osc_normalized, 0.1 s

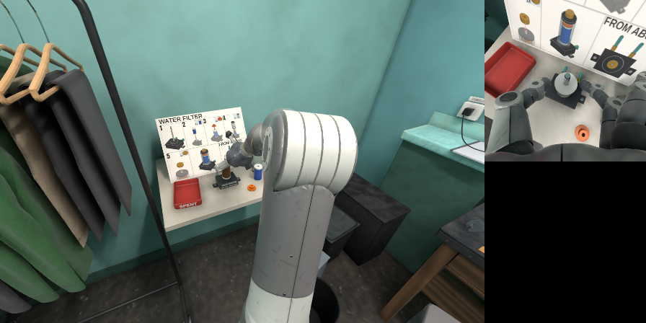R 600 -318 103, 69 5 -72, 8 -100 0, 55, tips 0 -40 176, 30 125 157, 0 38 178, -30 125 157. Base. Head -41 33. Camera 7 99 600, 63 -54 -55, -65 -76 0

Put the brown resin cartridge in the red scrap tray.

[-0.004, -0.005, 0.001, 0.000, 0.000, 0.000, 0.37, 0.000, 0.034, 0.001, 0.000, 0.000, 0.000, 0.000, -0.032, 0.000, 0.000, 0.000, 0.000, 0.000, 0.000, 0.000, 0.000, 0.000]
